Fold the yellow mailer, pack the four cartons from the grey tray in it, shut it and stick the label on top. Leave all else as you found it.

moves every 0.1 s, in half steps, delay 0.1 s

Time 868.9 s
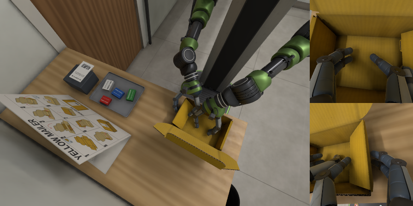C566 R526659309472569434415513550045t500467645i512529647m488530646e557602432 L547663290479581445414511550040t500529646i512472647m488472647e643602362

R486518503511500524500i500495500
R488512502507500517500i500495500
Ri500495500
Ri500495500
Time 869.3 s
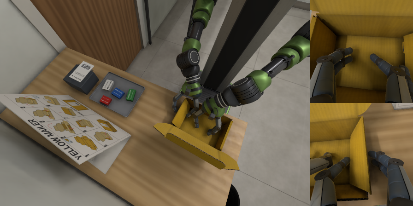C566 R524661310463569438414499550045t500464646i512523647m488530646e556602433 L547663290479581445414511550040t500529646i512472647m488472647e643602362

Ri500495500
Ri500495500 Lm500501500
Ri500495500
Ri500495500
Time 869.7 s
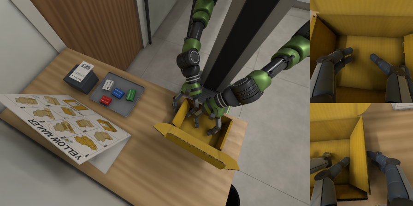C566 R524661310462569438414498551043t500464646i512518647m488531646e556602433 L547663290479581445414511550040t500529646i512472647m488472647e643602361

Rt500508498i500495498m500495499
Rt500522494i500486494m500485496
Rt500533488i500477489m500475493
Rt500530488i500475487m500477492 L502530503t500519502
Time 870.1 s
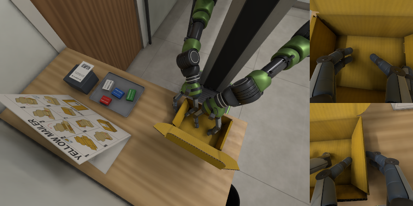C566 R523661310462569438414498551029t500473644i512515646m488522644e556602433 L547663290479581445414511550040t500529646i512472647m488472647e643602361

R499502498t500526489i500469485m500481494 L502520499500500496500
Rt500522491i500467484m500483494 L501506497499500498500
L503482498500500496500t500518502
L507462501501500490500
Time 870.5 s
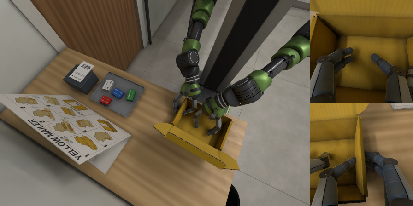C566 R523662310462569439414498551013t500482642i512511645m488512642e556602432 L547662290478581446414510550046t500535647i512472647m488473647e643603362

Rt500523490i500471485m500487495 L507462501t500506500
Rt500521492i500475488m500491497 Lt500488499m500499500
Ri500476488m500492497 L505492504t500484498
Rt500515495i500480491m500496499 Lt500485498
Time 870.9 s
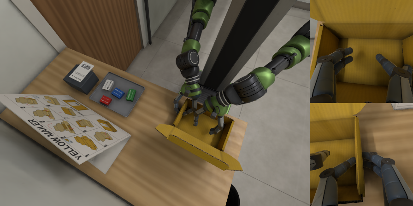C566 R523661310462569438414498551010t500481643i512507645m488508642e556602433 L548658289481582446415514550051t500541647i512472647m488473647e643603362

hold
Rt500516494i500480490
Rt500518493i500478489m500493497
R502500503
R506498506 L502498503
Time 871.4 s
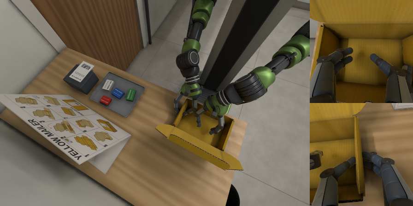C566 R523661310463569438414498551011t500481643i512508646m488509642e556602433 L549657290482582446415514550040t500530645i512472647m488472647e643602362

hold
hold
hold
hold
